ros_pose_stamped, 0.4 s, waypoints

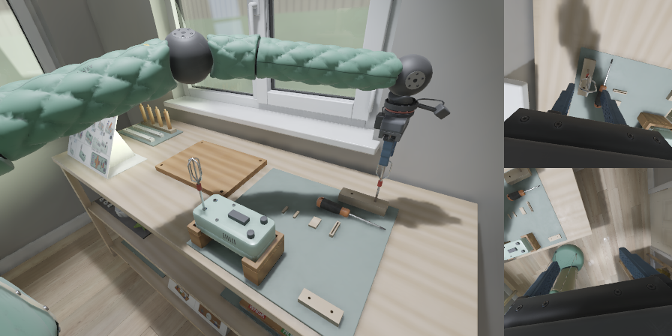R 564 -478 486, 0 0 -100, 0 -100 0, 110. L 914 -202 197, 0 0 -100, -100 -9 0, 48. Base. Camera 263 -335 553, 60 59 -54, 67 -74 -7
right_pose: {position: {x: 0.5643, y: -0.4784, z: 0.4863}, orientation: {x: -1.000, y: 0.000, z: 0.001, w: 0.001}}
right_gripper: {position: 0.1100}
left_pose: {position: {x: 0.9143, y: -0.2024, z: 0.1968}, orientation: {x: -0.739, y: 0.674, z: -0.001, w: 0.001}}
left_gripper: {position: 0.0483}
base: {forward: 0.0000, left: 0.0000, turn_left: 0.000}

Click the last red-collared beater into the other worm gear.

right_pose: {position: {x: 0.5646, y: -0.4784, z: 0.4863}, orientation: {x: -1.000, y: 0.000, z: 0.001, w: 0.001}}
left_pose: {position: {x: 0.9139, y: -0.2018, z: 0.1176}, orientation: {x: -0.739, y: 0.674, z: 0.000, w: 0.001}}
